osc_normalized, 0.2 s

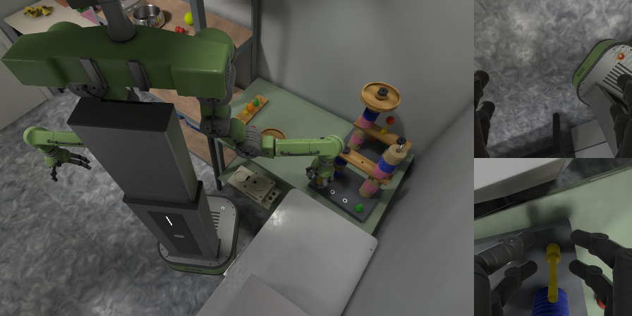R 91 -603 818, 0 0 -100, 73 68 -1, 36, tips 18 -26 147, 18 26 147, -18 25 146, -18 -26 147. L 11 508 842, 0 0 -100, 51 -86 0, 126, tips 18 74 147, 18 -74 147, -18 -74 147, -18 74 147. Base. Camera -546 -357 1942, 53 9 -84, 12 -99 -3

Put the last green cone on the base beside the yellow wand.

[0.011, 0.009, 0.233, 0.000, 0.000, 0.000, 0.43, 0.000, 0.000, 0.000, 0.000, 0.000, 0.000, 0.000, 0.000, 0.000, 0.000, 0.000, 0.000, 0.000, 0.000, 0.000, 0.000, 0.000, 0.000, -1.00, 0.000, 0.000, 0.000, 0.000, 0.000, 0.000, 0.000, 0.000, 0.000, 0.000, 0.000, 0.000, 0.000, 0.000, 0.000]
